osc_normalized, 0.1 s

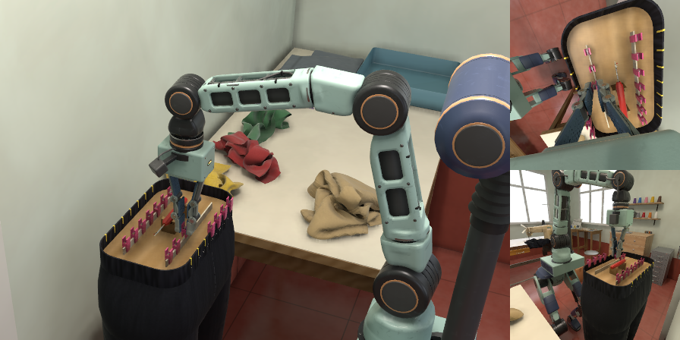R 478 36 1028, 0 0 -100, 100 3 0, 11. Base. Camera -48 1117 1868, 29 -81 -51, -93 -37 6

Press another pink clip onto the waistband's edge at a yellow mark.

[-0.067, -0.005, 0.024, 0.000, 0.000, 0.000, 1.00, 0.000, 0.000, 0.000]
